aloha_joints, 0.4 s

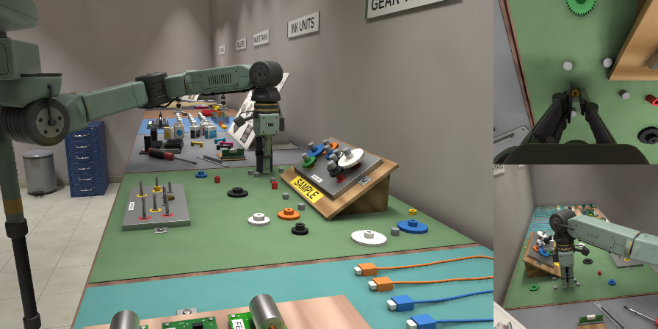R joints -47 99 84 89 81 96 138, 778 19 842, 0 0 -100, -1 -100 0, 11. Torso joints 568. Base. Camera 505 -1003 1102, 21 95 -23, 98 -21 0
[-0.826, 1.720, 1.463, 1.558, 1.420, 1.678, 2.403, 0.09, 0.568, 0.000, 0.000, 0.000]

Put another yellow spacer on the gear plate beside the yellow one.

[-0.826, 1.727, 1.456, 1.558, 1.413, 1.685, 2.402, 0.00, 0.568, 0.000, 0.000, 0.000]
